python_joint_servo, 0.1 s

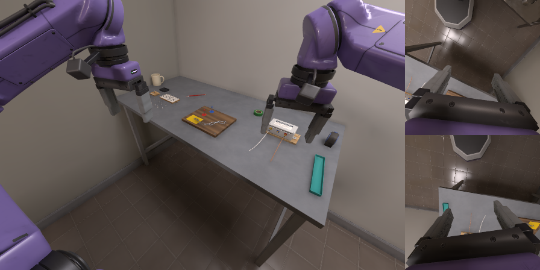R joints 139 18 69 74 91 125 -172, 480 -68 1170, 0 0 -100, 0 100 0, 94. L joints 162 58 55 97 12 -153 100, 390 321 1198, 1 0 -100, 0 100 0, 94. Torso joints 672. Base. Head 20 39. Camera 126 28 1400, 74 26 -62, 33 -94 0
right.servo_j([2.425, 0.311, 1.206, 1.285, 1.588, 2.185, -3.009])
right.gripper.move(0.094)
left.servo_j([2.826, 1.007, 0.963, 1.690, 0.216, -2.666, 1.751])
left.gripper.move(0.094)
torso.move(0.672)
base.move(0.000, 0.000, 0.000)
head.move(0.341, 0.678)

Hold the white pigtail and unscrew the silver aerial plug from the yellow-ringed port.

right.servo_j([2.433, 0.295, 1.177, 1.270, 1.616, 2.169, -3.018])
left.servo_j([2.807, 1.001, 0.970, 1.678, 0.206, -2.661, 1.741])
base.move(0.029, 0.000, 0.012)
